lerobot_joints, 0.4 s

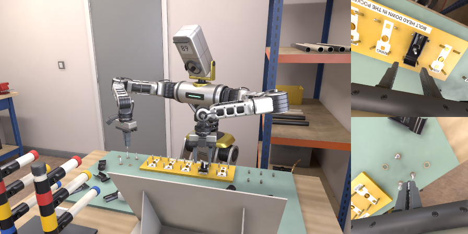R joints 103 39 -104 98 -81 83 -118, 460 -165 95, 0 0 -100, -8 -100 0, 4. L joints 108 56 -110 118 96 -81 -92, 385 223 86, 0 0 -100, -46 89 0, 48. Torso joints 403. Base. Camera 1233 743 582, -75 -59 -29, -61 79 -2
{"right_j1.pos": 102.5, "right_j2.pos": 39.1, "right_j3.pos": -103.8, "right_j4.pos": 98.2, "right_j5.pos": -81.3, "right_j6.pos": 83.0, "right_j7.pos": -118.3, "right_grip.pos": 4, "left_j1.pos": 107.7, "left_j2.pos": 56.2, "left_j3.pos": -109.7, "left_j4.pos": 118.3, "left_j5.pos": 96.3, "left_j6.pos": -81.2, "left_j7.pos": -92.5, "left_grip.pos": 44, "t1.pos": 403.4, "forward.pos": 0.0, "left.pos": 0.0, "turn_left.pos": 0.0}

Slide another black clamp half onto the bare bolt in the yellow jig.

{"right_j1.pos": 103.8, "right_j2.pos": 24.7, "right_j3.pos": -103.3, "right_j4.pos": 97.0, "right_j5.pos": -78.1, "right_j6.pos": 81.2, "right_j7.pos": -92.8, "right_grip.pos": 0, "left_j1.pos": 107.3, "left_j2.pos": 50.1, "left_j3.pos": -111.6, "left_j4.pos": 100.2, "left_j5.pos": 99.7, "left_j6.pos": -80.3, "left_j7.pos": -70.7, "left_grip.pos": 44, "t1.pos": 403.3, "forward.pos": 0.0, "left.pos": 0.0, "turn_left.pos": 0.0}
